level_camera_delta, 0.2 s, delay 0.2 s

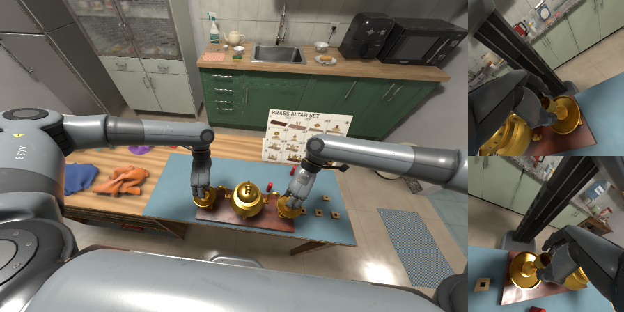R 230 566 229, -1 100 1, -58 0 -81, 41, tips 16 18 123, 26 75 124, 6 76 125, -13 40 63. L -130 567 276, -1 100 -1, -3 1 100, 42, tips 17 -17 124, 26 -75 125, 6 -76 125, -13 -40 64. Base. Camera 773, 0 80 60, 100 0 0

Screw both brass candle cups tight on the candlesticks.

R500500499500409499501t500500500i500500500m500501500r500500503 L501501500500406500501t500500499i500500500m500499499r500500503 B500500500
